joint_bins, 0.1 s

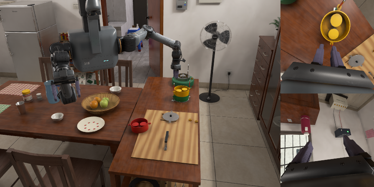R joints 49 -3 2 103 -16 -101 13, 674 -225 621, 78 0 -62, 0 100 0, 94. L joints 86 144 -116 82 -62 6 -59, -143 718 237, -1 2 -100, 100 3 0, 24. Torso joints 563. Base. Camera 1742 -196 1144, -85 26 -46, 31 95 -3

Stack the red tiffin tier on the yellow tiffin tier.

128 128 128 128 128 128 128 255 118 129 123 148 141 124 141 68 127 128 128 128
